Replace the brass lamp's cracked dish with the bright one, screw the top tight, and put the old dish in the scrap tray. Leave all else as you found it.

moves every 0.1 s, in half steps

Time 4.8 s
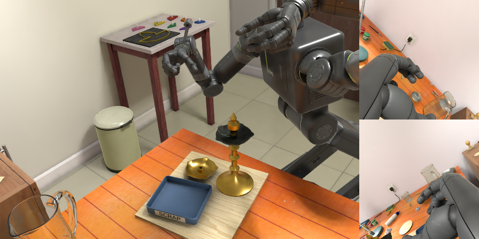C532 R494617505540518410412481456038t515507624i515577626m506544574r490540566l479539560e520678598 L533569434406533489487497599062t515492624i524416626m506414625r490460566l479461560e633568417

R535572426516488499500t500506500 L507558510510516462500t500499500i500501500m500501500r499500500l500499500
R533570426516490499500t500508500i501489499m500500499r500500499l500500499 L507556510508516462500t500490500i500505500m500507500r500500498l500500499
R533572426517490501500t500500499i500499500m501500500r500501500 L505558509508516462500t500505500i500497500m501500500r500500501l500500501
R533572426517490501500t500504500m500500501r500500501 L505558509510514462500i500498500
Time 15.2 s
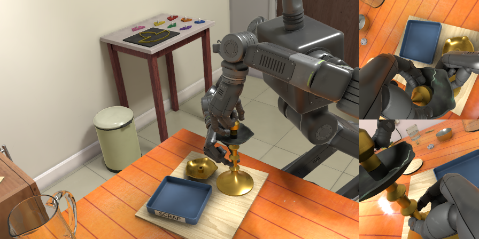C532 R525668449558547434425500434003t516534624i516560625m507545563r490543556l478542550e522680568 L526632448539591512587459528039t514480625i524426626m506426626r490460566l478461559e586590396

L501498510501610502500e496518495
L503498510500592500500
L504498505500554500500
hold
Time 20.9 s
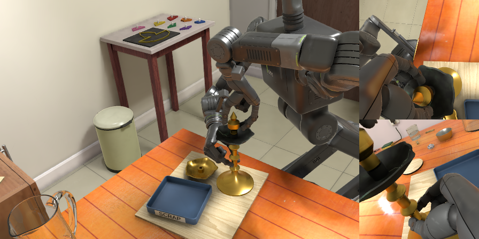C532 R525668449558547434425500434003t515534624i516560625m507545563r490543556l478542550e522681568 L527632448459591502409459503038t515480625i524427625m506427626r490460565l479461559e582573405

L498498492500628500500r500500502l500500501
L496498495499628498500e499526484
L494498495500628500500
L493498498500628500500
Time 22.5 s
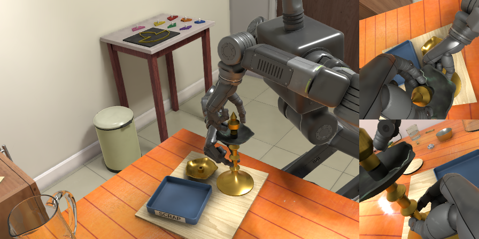C532 R525668449558547434425500434003t515534624i516560625m507545563r490543556l478542550e522680568 L526632448540591489587459475038t515480625i524427625m506427626r490460566l478461559e585592395

L501498504
hold
L501498502500500500500
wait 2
L502498501498494501500t500494500i500504501m500506500
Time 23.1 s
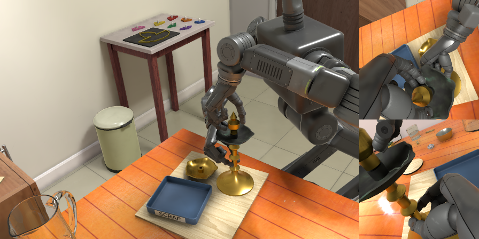C532 R525668449558547434425500434003t515534624i516560625m507545563r490543556l478542550e522680568 L526632448539591487586459471038t515480625i524427625m506427626r490460566l478461559e585592395

L502498501498484501500
L502496499500460500500i500505500
L501496498500432500500t500496499i500501499m500502499
L503498495500404500500t501491498i500503499m500505498r500500497l501500498e509492502
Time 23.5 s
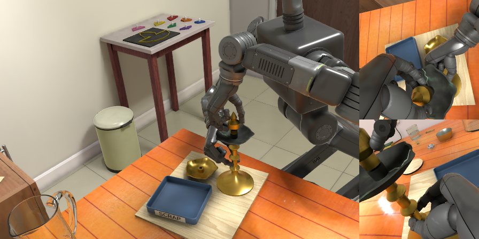C532 R525668449558547434425500434003t515534624i516559625m507545563r490543556l478542550e522680568 L526632448541591498591459495031t514476625i524430626m506430626r490460566l478461559e586591396

L503498495498386501500t502489497i499504498m500506497
L505498494500376500500t502489497i499505498m500507497r500500497l501500497
L507496494500372500500t502490498i499505499r500500497e498480507
L507496496500372500500t501492498i499504499m500506498l501500498e492480509
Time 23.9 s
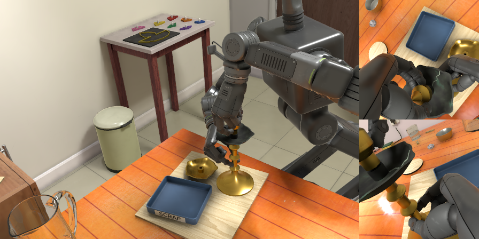C532 R525667449558547434425500434003t515534624i516560625m507545563r490543556l478542550e522680568 L526632448529591529566459563029t516474624i524430625m506430625r490460563l479461556e586588397

L510496497498372501500r500500497l500500498e489476512
L510496499498372501500t500490498i499506499m500507498l500500498e489472513
L511496501499374498500t500492498i500504499m499506498r500499497l500500498e488470516
L511496503499372498500r500499497l500499498e488470516
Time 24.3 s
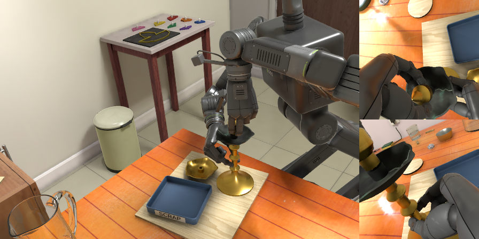C532 R525668449559547434425500434004t515534624i516559625m507545563r490543556l478542550e522680568 L527632448496591541492459591029t516475624i524430625m506430625r490460559l479460554e584582399

L512496505500372500500t500491498i499505499l500499498e488472518
L510496507500372500500t500489498m500507498r500499498e492474515
L509496508500374500500t500488497i499506499l500499499e494474514
L507496510500374500500t500487497r500499499l500499499e496476516
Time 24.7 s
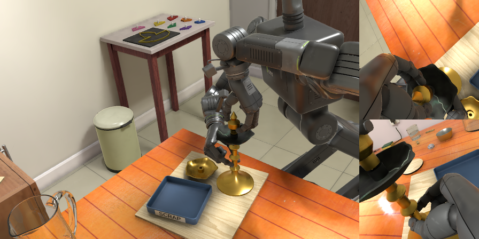C532 R525667449559547434425500434004t515534624i516559625m507545563r490543556l478542550e522680568 L527632448466591523425459551029t516475624i524431625m506431625r490459557l478459552e582577403

L506496513500374500500t500486497i499507499m500508498r500499499e500478515
L504496513500372500500i499506499e503482512
L502496514502372499500e507480510
L499496513502372499500e512482507
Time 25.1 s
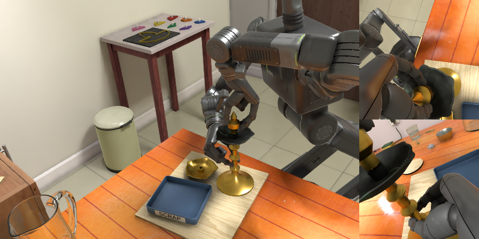C532 R525667449559547434425500434004t515534624i516559625m507545563r490543556l478542550e522680568 L527632448461591488412459474029t516476624i524432625m506432626r490458556l478458551e582572405

L497496511502374499500e517482508
L495496512501374502500t500488497i500504499m500506497r499499500e521484507
L495496510501376502500i500503499e523484508
L494496508501404502500t501489498m500505498
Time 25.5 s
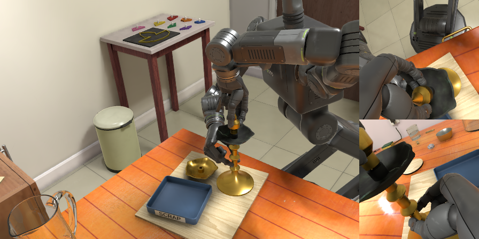C532 R525668449559547434425500434004t515534624i516559625m507545563r490543556l478542550e522680568 L527632448484591462463459417029t514476624i524432625m507431625r490457556l478458551e586568407

L495496506502434501500
L497496505501454502500t503487497i499504499m499507498
L497496505501458502500t503486497
L497496505501460502500
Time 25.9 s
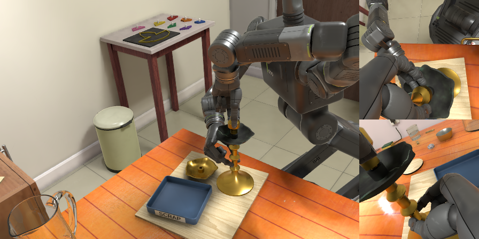C532 R525668449559547434425500434004t515534624i516559625m507545563r490543556l478542550e522680568 L527632448500591459498459409029t514476624i524432625m506431625r490457556l478458551e588566409

L497496503501454502500t503487497e513494502
L494496502501426502500
L492496502501398502500
L492496500501394502500e530464531
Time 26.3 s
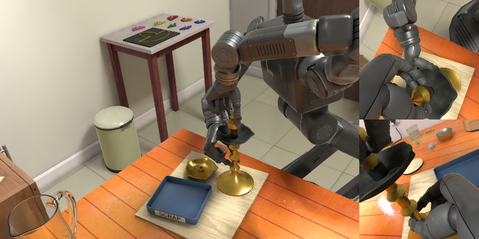C532 R525668449559547434425500434004t515534624i516559625m507545563r490543556l478542550e522680568 L527632448519591464542459419029t514475624i524431625m506431626r490457556l478458551e592562412

L494496500501412502500e523468531
L496496501499446502500
L499496502
hold
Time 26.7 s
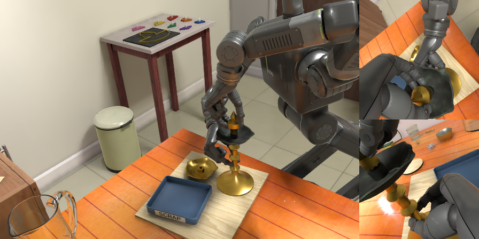C532 R525668449558547434425500434004t515534624i516559625m507545563r490543556l478542550e522680568 L526632448532591475572459444029t514475624i524431625m506431626r490457556l478458551e595557417

hold
L501498502500504500500t502494499i500502500m500504499
L501498504500512500500t499500500i500501500m500501500
L502496506500534500500t500501500i500499500m500499500
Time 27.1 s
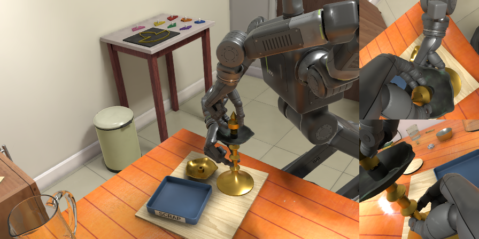C532 R525668449558547434425500434004t515534624i516559625m507545563r490543556l478542550e522680568 L526632448531591473570459441030t515476624i524431625m506431626r490457556l478458551e595557416

L504498505500560500500t500501500i500498500m500498500
L506498505500590500500t500502500i500497500m500497500e477542463
Rt501519494i503483494 L508498506500612500500t500502500i500497500m500497500
L509498504500624500500t499503500i500499500
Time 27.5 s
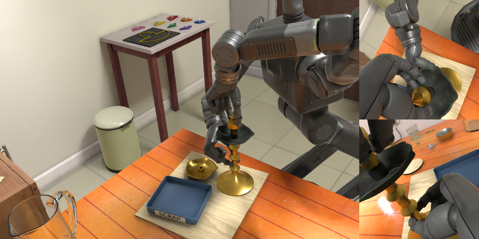C532 R525668449558547434425500434004t516534624i516559625m507545563r490543556l478542550e522680568 L526632449512591461526459413036t515478625i524428625m506428626r490457556l478458551e590564410

L511498501500628500500t499501500
L510498499502628499500t500501500r500502503l500500503e472532481
L510498497502628499500i500499500r500501503l500501503e473528485
L507500496500628500500m501500499r500502507l501502506e476524488
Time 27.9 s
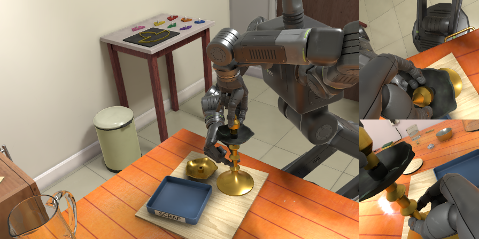C532 R525668449558547434425500434003t516534624i516560625m507545563r490543556l478542550e522680568 L527632449477591467449460424038t514480625i524428625m506427626r490458559l478459553e585570406

L507498494498630501500r500500504l501501503e481518491
L505498494499628498500r500500504l500500503e483518492
L502498493499628498500r500500502l500500502
L500500494500628500500r500500502
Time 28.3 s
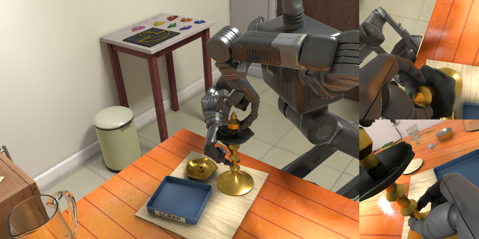C532 R525668449558547434425500434003t516534624i516560625m507545563r490543556l478542550e522681568 L527632448460591497409460492038t515480625i524427625m507427625r490459564l478460558e582574405

L498498492500630500500e498522486
L496498493500626500500r500500501l501500501e499526484
L494498495500626500500r500501501e504526484
L493498498500626500500
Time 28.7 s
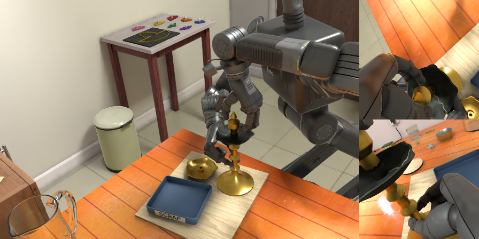C532 R525668449558547434425500434003t516534624i516560625m507545563r490543556l478542550e522680568 L527632448472591530437459566038t515480625i524427625m507427625r490459565l479460559e582578402

L494498500498630501500r500501501l500501501
L492498500498630501500e510532483
L492498502500628500500e510536483
L491498505500628500500e510532485
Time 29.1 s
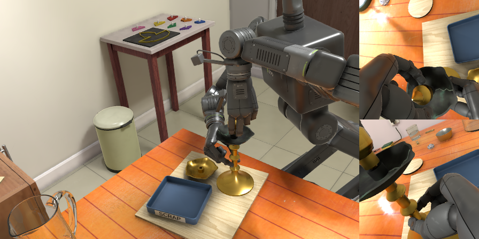C532 R525668449558547434425500434003t516534624i516560625m507545563r490543556l478542550e522680568 L526632448506591541512459590038t515480625i524427625m507427625r490460566l478461560e584584398

L491498507500628500500e509528487
L494498508500628500500e509526487
L496498509500628500500e507524490
L497498511501630502500e502522493
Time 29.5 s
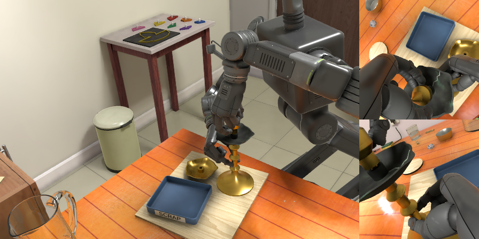C532 R525668449558547434425500434003t516534624i516560625m507545563r490543556l478542550e522680568 L526632448536591521578459547038t515480625i524427625m507427625r490460566l478461560e586589396

L499500513501626502500e498520494
L501498510501612502500e496518495
L502498508500588500500
L503498503500552500500
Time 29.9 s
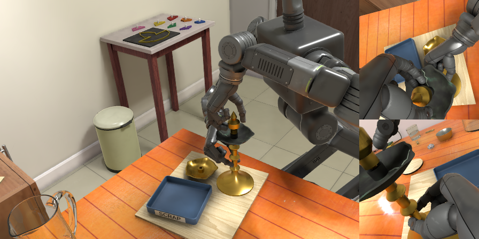C532 R525668449558547434425500434003t516534624i516560625m507545563r490543556l478542550e522680568 L526632448540591491589459479038t515480625i524427625m507427625r490460566l478461560e585592395

L501498504500522500500
L501498502
hold
hold
